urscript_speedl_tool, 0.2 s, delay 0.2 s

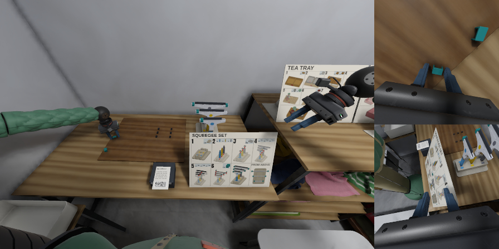R 397 319 349, -62 79 1, 2 0 100, 36. L -519 671 598, 0 100 0, -90 0 -43, 38. Base. Camera 695, 0 68 73, 100 0 0

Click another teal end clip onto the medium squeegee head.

speedl(in_tool([0.000, 0.000, 0.000, 0.00, 0.00, 0.00]), a=5) # right
rq_move(172) # right
speedl(in_tool([0.000, 0.001, -0.003, -0.01, 0.02, -0.02]), a=5) # left
rq_move(254) # left
set_base([0.000, 0.000, 0.00])
